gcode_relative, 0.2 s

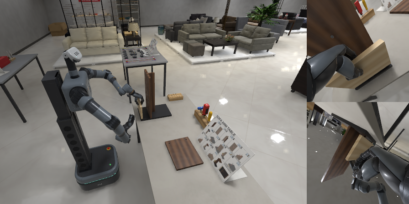R 453 -101 851, 40 29 87, 53 70 -48, 12, tips 17 33 123, 25 62 124, 6 62 124, -14 61 121. L 564 58 870, 2 -4 -100, -99 14 -2, 16, tips 18 -31 123, 25 -64 125, 6 -63 124, -14 -61 121. Base. Camera 309 -1284 1799, 24 80 -56, 95 -30 -1

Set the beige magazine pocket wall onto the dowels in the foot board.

T1 G91 G1 X3.4 Y4.4 Z4.4 A6.6 B4.4 C-2.5 S4.3
T1 M100 (thumb) 2.4 15.0 -5.3
T1 M100 (index) -0.8 -6.3 -2.3
T1 M100 (middle) 0.0 -2.5 -1.3
T2 G91 G1 X-0.2 Y0.3 Z2.2 A0.0 B0.0 C0.0 S22.6
T2 M100 (thumb) 0.2 7.6 0.2
T2 M100 (index) 0.7 -7.3 -0.2
T2 M100 (middle) 0.0 -7.8 0.4
T2 M100 (ring) -0.6 -8.0 0.2
